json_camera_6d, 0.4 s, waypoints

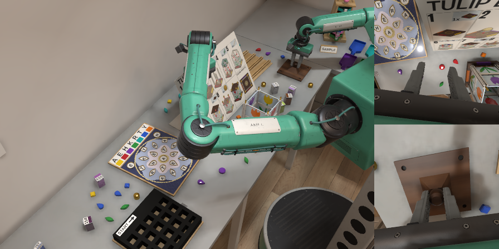R 530 -296 1825, 1 69 72, -82 -41 41, 23. L 45 -127 1374, 1 69 72, 77 -46 44, 40. Base. Camera 1176, -1 -68 -73
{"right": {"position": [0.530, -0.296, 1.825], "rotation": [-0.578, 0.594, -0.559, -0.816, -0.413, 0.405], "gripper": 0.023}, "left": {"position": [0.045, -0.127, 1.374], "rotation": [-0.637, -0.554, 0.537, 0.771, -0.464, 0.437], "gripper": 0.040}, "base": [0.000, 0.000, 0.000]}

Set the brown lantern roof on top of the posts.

{"right": {"position": [0.514, -0.336, 1.755], "rotation": [-0.578, 0.594, -0.559, -0.816, -0.412, 0.405], "gripper": 0.000}, "left": {"position": [0.045, -0.128, 1.374], "rotation": [-0.637, -0.554, 0.537, 0.771, -0.464, 0.436], "gripper": 0.040}, "base": [0.000, 0.000, 0.000]}
